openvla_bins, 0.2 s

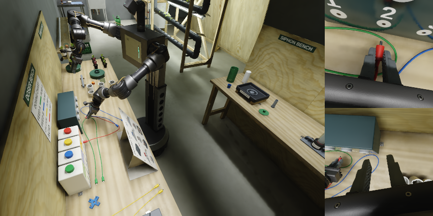R -718 -303 1360, -41 85 32, -67 -52 53, 29. L -613 71 1399, -59 73 34, -39 -63 68, 14. Base. Camera 1071, 6 -75 -66

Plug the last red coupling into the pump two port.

128 128 128 128 128 128 66 120 130 126 128 126 125 18 128 128 128
